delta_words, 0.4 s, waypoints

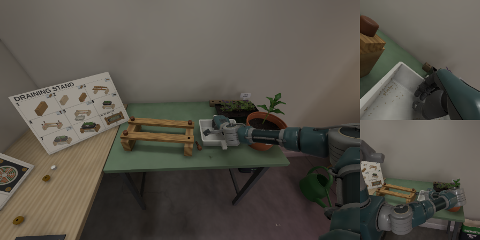R 196 575 547, 0 93 37, -4 -37 93, 8, tips 15 35 125, 21 58 125, 4 58 125, -12 59 122, -27 61 109. Base. Head -3 43. Camera 601, 0 68 73, 100 0 0

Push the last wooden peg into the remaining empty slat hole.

R right 1 up 5 away 2 open 3t500497500i500503500m500503500r500503500l500503500 B500500500 E501500
